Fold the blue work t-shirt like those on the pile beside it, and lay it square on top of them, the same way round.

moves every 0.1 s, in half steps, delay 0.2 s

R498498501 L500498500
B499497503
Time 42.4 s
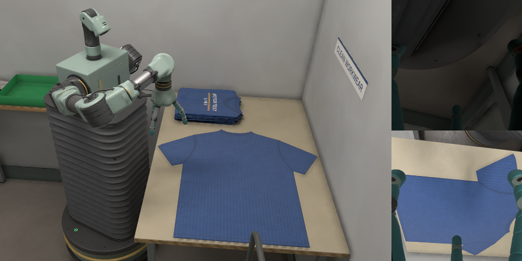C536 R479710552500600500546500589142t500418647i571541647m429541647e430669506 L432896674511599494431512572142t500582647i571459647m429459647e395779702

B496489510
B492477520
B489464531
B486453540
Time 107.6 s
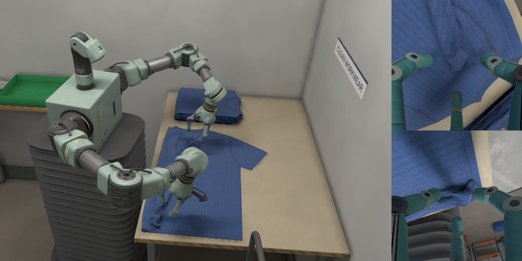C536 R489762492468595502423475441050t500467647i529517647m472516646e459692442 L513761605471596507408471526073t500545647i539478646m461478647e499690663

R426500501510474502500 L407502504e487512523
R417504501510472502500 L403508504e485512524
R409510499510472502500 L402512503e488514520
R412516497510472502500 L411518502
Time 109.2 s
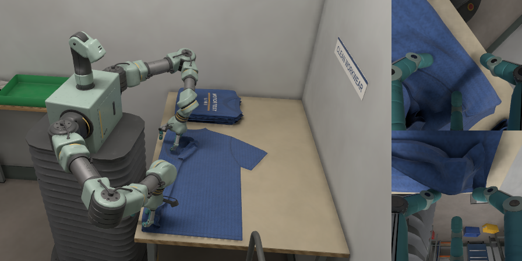C536 R462776491466594502448483417050t500467647i529517647m472516646e447701433 L482775606466594508409466522073t500545647i539478646m461478647e496700668

hold
R500500500t500508500i493496500m507496500 L502498499t500495500i496502500m504502500
R503500501t500503499i496498499m504498499 L506500499
R506502499t500511496i485491494m514492494 L512500501t500495500i496502500m504503500
R511504499t500504500i496498500m504498500 L514502501t500495500i496503500m504503500
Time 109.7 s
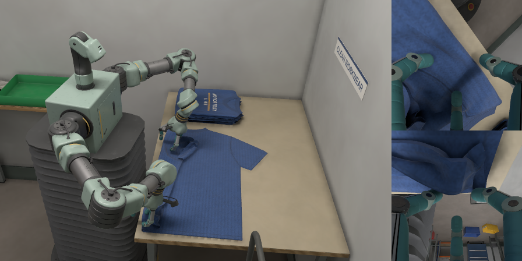C536 R462776491466594502448483417043t500471647i526515647m475515647e447701433 L482776606467594508409466522069t500542647i537478646m463479647e495700669

R512506498t500502502 L521504500i496503500m504502500
R515508499502500499500t500500502i502501503m498501503 L525506500t500496499i496503499m505502499
R519506497t500505499i493496498m506496498 L531506499t500491498i489506498m511506497
R523504497t500515494i481489491m518489491 L533504498t500499500i499500500m501500500
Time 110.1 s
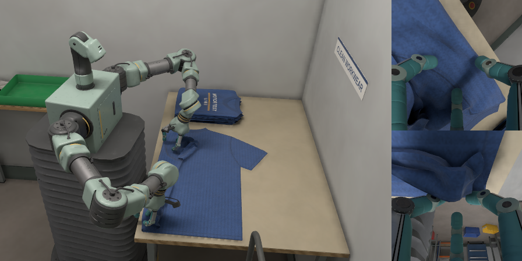C536 R464777491466594502448483417032t500475646i520512646m480512646e448702433 L485777606467594508409466522058t500537647i533481646m468481647e496700668

R525502496t500504499i496498499m504498499 L535502497t500503501
R525502496t500495502i507504503m494504503 L537500496
R525500496 L539500497
R526500498 L539498497
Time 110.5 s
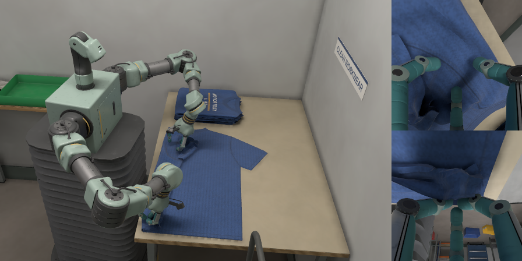C536 R468778491466594503448483416011t500484644i510506643m489506643e449702434 L491778606466594508409465522053t500535647i530483646m470483646e497700667

R526498498 L538498495m499500500
R526500498 L538498495
R528498497 L539498493
R528500497 L540498494
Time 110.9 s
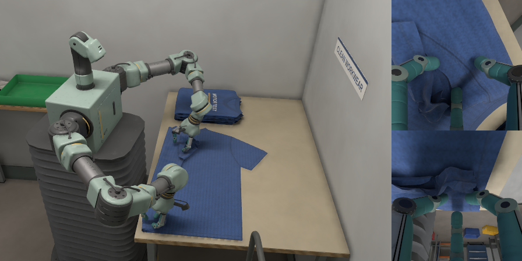C536 R473778490466594503448483416029t500477646i519511646m481511646e451702435 L497778606466594508409465522056t500536647i531482646m469482646e498700665

R528498497 L539498493
R528500497 L539500493
R529498496 L539500493
R530498497 L541498492
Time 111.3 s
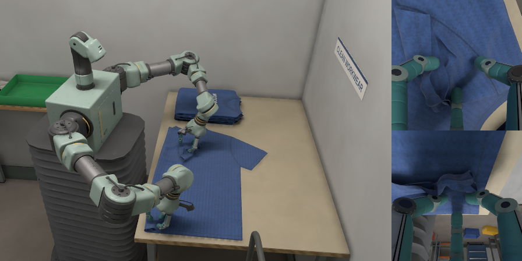C536 R478779489466594503448483416029t500477646i519511646m481511646e453702437 L504778604466594508409465522056t500536647i531482646m469482646e499700663

R530498497 L541498492
R530498497 L543498491
R530498497 L541498492
R528498497 L538496491
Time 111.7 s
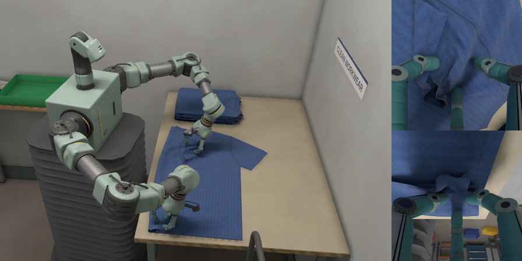C536 R483779489466594503448483416029t500477646i519511646m481511646e456701439 L511778603466594508409465522056t500536647i531482646m469482646e501700659

R526498498 L531496490
R521498498 L528498492
R515498499 L521498493
R511498499 L516498496
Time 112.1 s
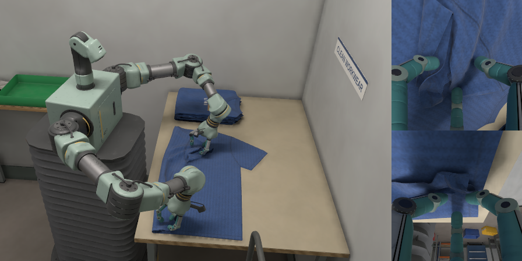C536 R487779488466594503448483416029t500477646i519511646m481511646e458701441 L517778602466594508409465522056t500536647i531482646m469482646e503700655

Lm500499501
hold
hold
hold
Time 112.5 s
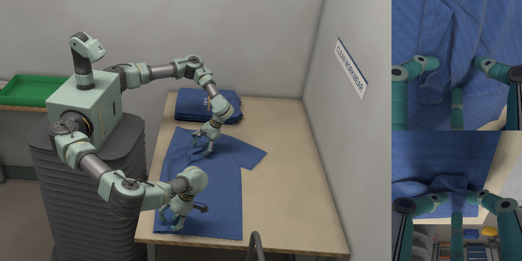C536 R490779488466594503448483416029t500477646i519511646m481511646e459701442 L520778601466594508409465522056t500536647i531482646m469482647e504701653

hold
Lm499499500
hold
Rt500500501
Lm499498499
hold
hold
Lm500499500
hold
hold
Rt500499499
hold
Lm500500501
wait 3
R498490501t500494500i506503500m494504500 L497490499t500505500i505497501m495497500
R496480500t500490500i509505500m490505500 L496480500m494497500
R494466501 L494466501i504498500m494496500
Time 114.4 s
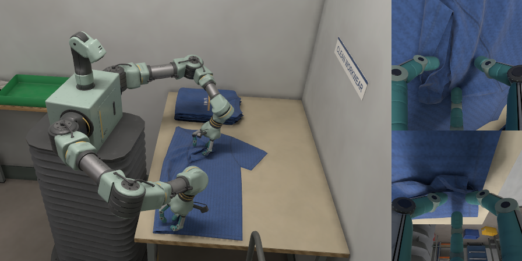C536 R490779488466594502448483416029t500477646i519511646m481511646e459701442 L520778601467594508409466522056t500536647i531482646m469482647e504701653

R491454500 L491454500501498497500m497498500
R492448502499500498500 L489446501m500500499
R494444501497500495500 L487440500499498494500m501501500
R495446503499500489500 L482440500497500490500m501501500
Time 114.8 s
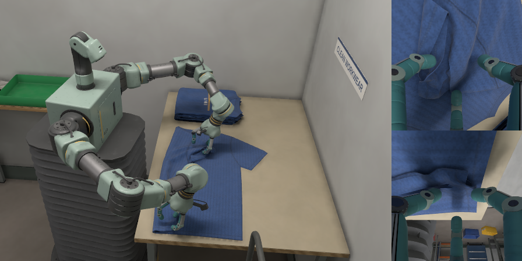C536 R489775488466594502448483416049t500467646i528516646m472516646e459699441 L520774601467594508409466522067t500541647i535480647m463478647e504698654

R496448505499500485500 L476442497496500484500
R498450508499500480500 L472444494496500480500
R499452512498500479500 L469446494495500478500
R501454515499500478500 L466448491495500478500
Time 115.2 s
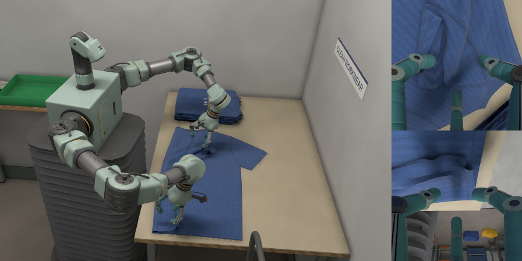C536 R489766488471596502447485416050t500467646i528516646m471516646e456693440 L518765601472596507407471522067t500541647i536480646m464479647e502692657

R503458519499500478500 L463450490495500478500
R505462522499500478500 L458452489495500478500
R507466526499500478500 L455454488493500479500e483476516
R510470527498500479500 L454460486494500480500e487482514
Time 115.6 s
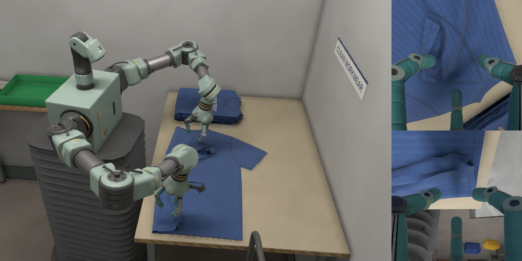C536 R489759491483598501446491417050t500467646i528516646m471516646e453690438 L513757599484599504404484523066t500541647i536480646m464479647e499686662

R507474526499500480500 L457464487495500482500
R507482521499500485500 L464472488497500486500
R506486515501500488500 L473480492499500489500
R503492510 L483488493499500494500
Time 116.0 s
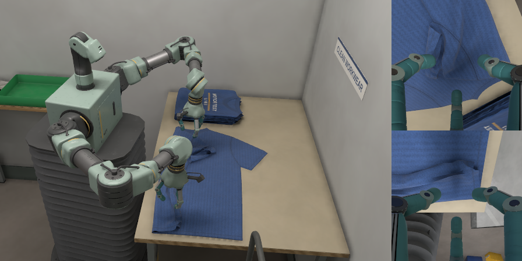C536 R491754495495600500445497417050t500467646i528516646m471516646e453687438 L506750597496600501403496523066t500541647i536480646m464479647e496682665

hold
R499498503499500498500
R498498501
hold
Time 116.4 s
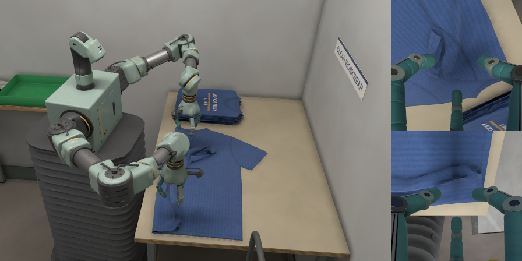C536 R492753497500600500445500417050t500467646i528516646m471516646e454687438 L503748596501600500403501523066t500541647i536480646m464479647e495680665

hold
R499498498500498500500i499499500m501500500 L503498501500504500500t500495500i496502500m504503500
R501498497500494500500t500507498i491495497m509495497 L508498502500506500500
R502498495500490500500t500503500i497499500m502499500 L516498505500512500500t500494500i496502500m505502500
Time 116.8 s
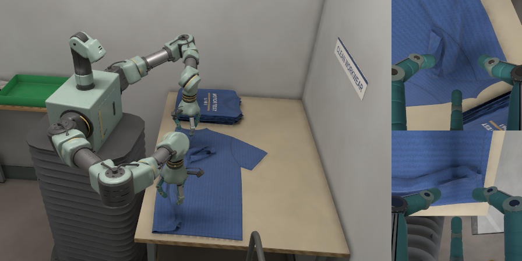C536 R492753497500600500445500417050t500467646i528516646m471516646e454687439 L503748596501600500403501523066t500541647i536480646m464479647e495680665

R503498494500484500500t500505499i493496498m507496498 L523500506500516500500t500494500i496502500m505502500
R506500490500480500500t500513496i484491493m516491494 L532500505500520500500i496502500m505502500
R508502489500474500500t500501500i498498500m502499500 L539502504500524500500t500499500i499501500m501501500
R509504486500470500500t500495502i507504503m494504503 L544506506500530500500t500495498i494504498m506504498
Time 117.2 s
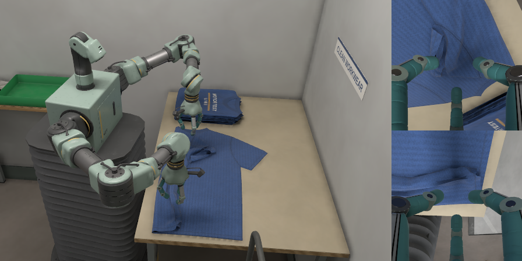C536 R493753496500600500450500413036t500472645i521513645m478513645e454686438 L506748596500600500404500529053t500533647i531482647m470482647e495681665

R510506488500468500500 L545508508500534500500t500499500i498501500m501501500
R510508488500466500500 L545512508500534500500
R510510488500466500500 L542514507500534500500t500502501
R507512487500466500500 L541516505500534500500
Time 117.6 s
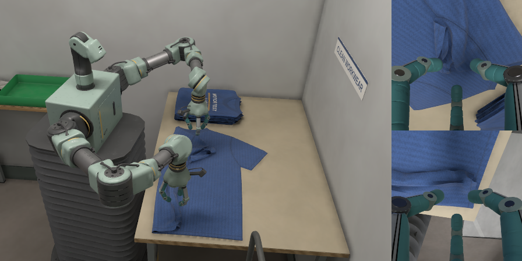C536 R495754494500600500465500406040t500471646i524514646m476514646e453686438 L514750597500600500411500545045t500530646i527484646m474485646e496684665

R507512487502466499500 L539518504499536498500
R507514487502466499500 L537520505499536498500
R506518490500466500500 L535524506500536500500
R506520490500466500500 L532526505500534500500
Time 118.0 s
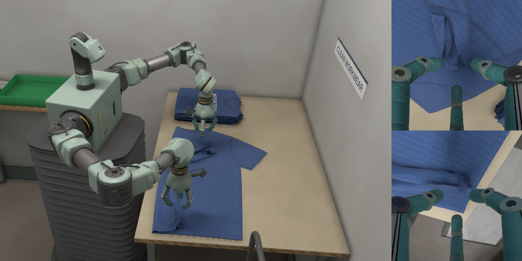C536 R497756492500600500484500401042t500470646i525514646m475515646e453686438 L521753598500600500421500561047t500531647i528484646m473484647e497688665

R504522491500466500500 L530530505500534500500
R506524490500466500500 L527532504500534500500
R504526491500466500500 L524534503500534500500
R504528491500466500500 L520534503501536497500
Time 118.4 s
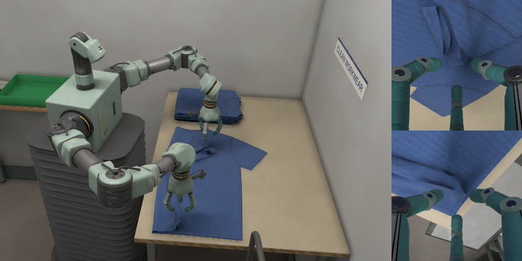C536 R498760490500600500503500400042t500470646i525514646m475515646e453687438 L526757599500600500434500576047t500531647i528484646m473484647e498693664

R503530494500466500500 L517538502501536497500
R502532492500464500500 L513540500499536498500
R502536495502466499500 L513542500500534500500
R501538493502470499500 L512546501500530500500
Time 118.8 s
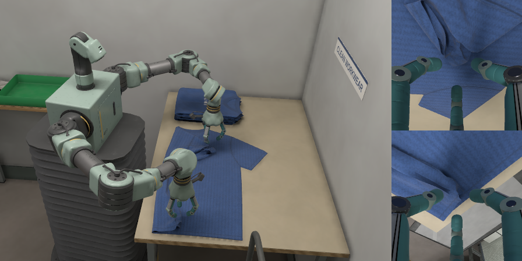C536 R499765489499600500522500402042t500470646i525514646m475515646e453689438 L530763600500600500451500587047t500531647i528484646m473484647e499698663

R500544496501474497500 L509550500500524500500
R500550496499480498500 L504556500500518500500
R498554496500484500500 L502556499500514500500
R499548498500490500500 L500550500500510500500
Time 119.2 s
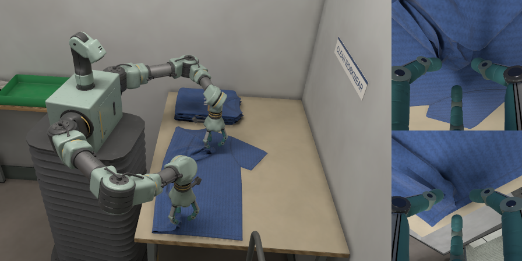C536 R499772488500600500538500408042t500470646i525514646m475515646e454692438 L532772600500600500466500594047t500531647i528484646m473484647e500704662

R497538499500494500500 L500538500
R497522499 L498522501499504498500
hold
hold
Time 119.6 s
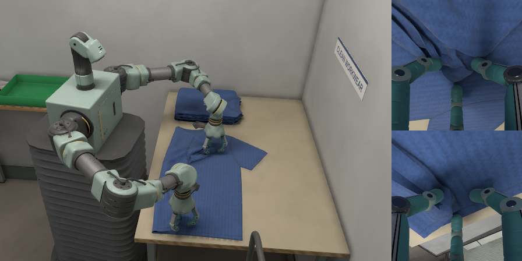C536 R500780488500600500544500410042t500470646i525514646m475515646e455697438 L533780600499600500471500596047t500531647i528484646m473484647e500710661

hold
hold
Rt500504500i497498500m503498500 Lt500495500i497502500m504502500
Ri496498500m504498500 Li496503500
R498498501500498500500t500504500i496498500m504498500 Lt500494500m504503500
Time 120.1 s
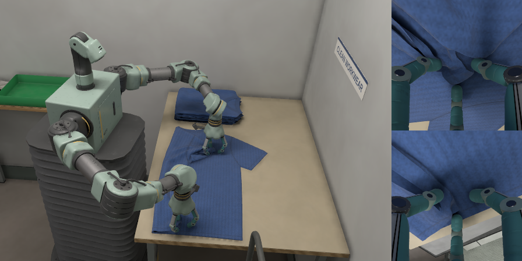C536 R499780487500600500544500410042t500470646i525514646m475515646e455698438 L532781600500600500472500596047t500531647i528484646m473484647e500711661

Rt500504500i496498500m504497500 Lt500494500i496502500m504503500
Rt500504500i496498500m504497500 Lt500494500i496502500m504503500
Rt500504500i496498500m504497500 Lt500494500i496502500m505502500
Rt500505500i496497500m504498500 Lt500494500i496503500m505502500
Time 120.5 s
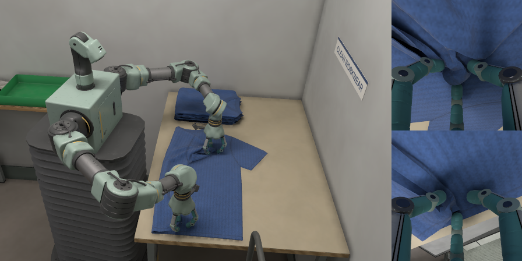C536 R499781487500600500544500410033t500475646i521512646m479512646e455698438 L532781600500600500472500596036t500524647i524486647m477487647e499711661

Rt500505500i496497500m504498500 Lt500494500i496503500m505502500
Rt500505500i496497500m504498500 Lt500494500i495503500m504503500
Rt500505500i496498500m504497500 Lt500494500i495503500m504503500
Rt500505500i496498500m505497500 Lt500494500i495503500m505503500
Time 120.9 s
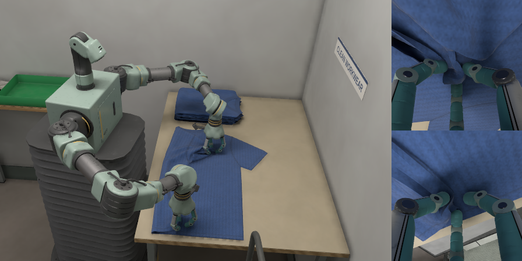C536 R499781487500600500545500410022t500481647i516509647m484509647e455698438 L532781600500600500472500596024t500517647i520489647m483490647e499711661

Rt500505500i496498500m505497500 Lt500494500i495503500m505503500
Rt500506500i495497500m505497500 Lt500494499i494503499m505503499
Rt500506500i495497500m505497500 Lt500493499i494503499m505503499
Rt500506500i495497500m505497500 Lt500493499i494503499m505503499
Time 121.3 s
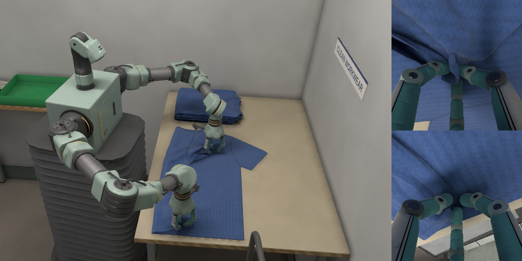C536 R499781487500600500545500410012t500486647i512507647m488507647e455698438 L532781600500600500472500596012t500510647i515491647m488493647e499711661

Rt500507499i495497500m506496499 Lt500498499i494504499m505503499
Rt500508499i495497500m507495499 Li498502499m506504499
Rt500503498i494496499m504497498 Lt500495498i496503498m503503498
Rt500509495i492495495m510493494 Lt500484492i484510490m515509490
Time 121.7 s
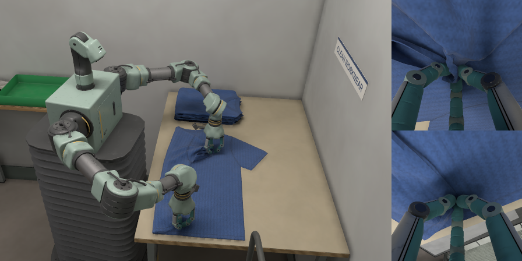C536 R499780488500600500545500410003t500490648i507504648m492506648e455698438 L532780600500600500472500596007t500508649i513492648m490493648e499711661

Rt500520489i479488485m523485484 Lt500475485i473516480m526515479
Rt500529482i469483473m532480472 Lt500470479i467520471m532520471
Rt500532479i466481468m535478467 Lt500471480i468520472
Rm532477468
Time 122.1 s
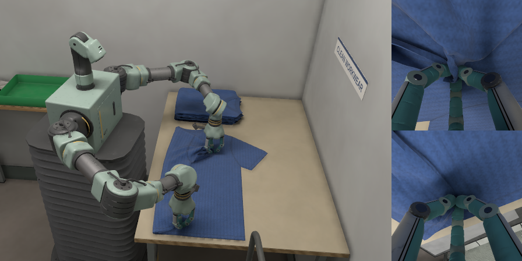C536 R500780487500600500545500410000t500490648i506503648m494506648e455698438 L532780600500600500472500596004t500506648i511493647m491493647e500711661

hold
Ri467485471m527476471
R497498499m524477473
hold
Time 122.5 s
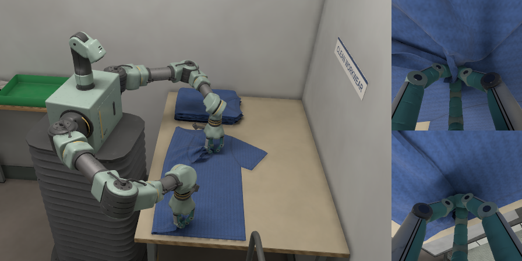C536 R499780488500600500545500410000t500494647i507497646m503507645e455698438 L532781600500600500472500596004t500506647i510492647m492493647e500711661

R496498500i464487470
hold
R496498500
R496498500
hold
R496498500
hold
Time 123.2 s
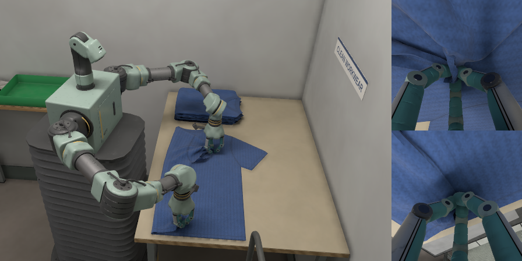C536 R499781487500600500545500410000t500494647i509497647m505506644e455698438 L532781600500600500472500596004t500506647i510492647m492493647e500711661

R496498500
hold
R496498500
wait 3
R496498502
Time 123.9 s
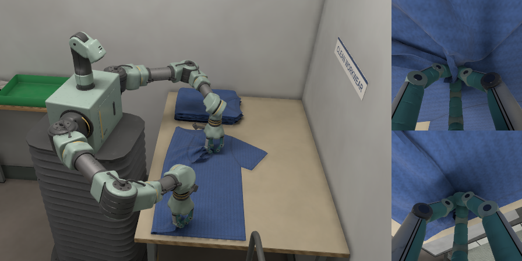C536 R498781487500600500545500410000t500494647i509497647m505506644e454698438 L532781600500600500472500596004t500506647i510492647m492493647e499711661

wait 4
R497496499 L497494499
R497492499 L496490500
R496488500 L496482500
R495482503 L494476501
R495480503 L492470502
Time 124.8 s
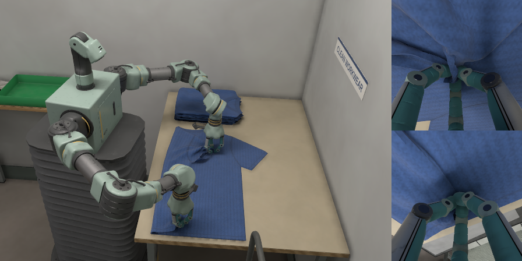C536 R498780487500600500545500410000t500494647i509497647m505506644e454698438 L532780600500600500472500596004t500506647i510492647m492493647e500710661

R495478503 L492468502
R494480501m522478474 L492468502
R494480501 L492470502502500499500
R494480501 L491470500
